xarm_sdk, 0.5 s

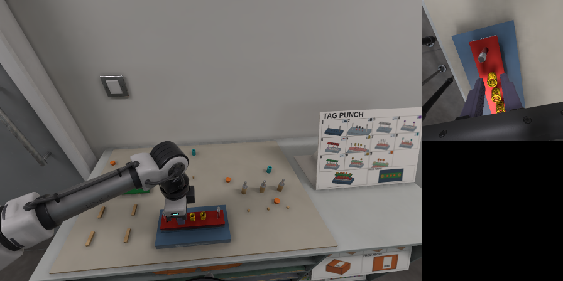R 522 57 973, 0 -1 -100, 100 0 0, 26. Base. Head -5 39. Camera 255 -7 1461, 78 -7 -63, -8 -100 0
arm.set_servo_cartesian([521.9, 56.9, 973.1, -179.8, 0.6, 89.8])
arm.set_gripper_position(202)
base.move(0.0, 0.0, 0.0)
head.move(-4.8, 38.9)

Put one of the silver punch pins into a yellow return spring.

arm.set_servo_cartesian([556.2, -7.1, 1004.5, -179.7, 0.5, 89.8])
arm.set_gripper_position(225)
